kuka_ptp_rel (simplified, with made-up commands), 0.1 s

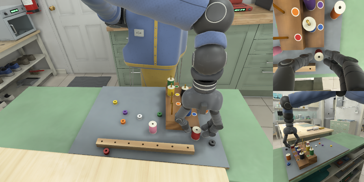R joints 117 -11 -110 82 -67 30 89, 696 320 60, 0 3 -100, -10 99 3, 33, tips 0 -28 177, 15 28 178, -15 27 178. Torso joints 483. Camera 1080 272 509, -73 -30 -61, -32 94 -9

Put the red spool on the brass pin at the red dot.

PTP_REL {A1 -0.13, A2 0.01, A3 -0.04, A4 0.04, A5 0.05, A6 -0.14, A7 0.02}
GRIP(33.3)
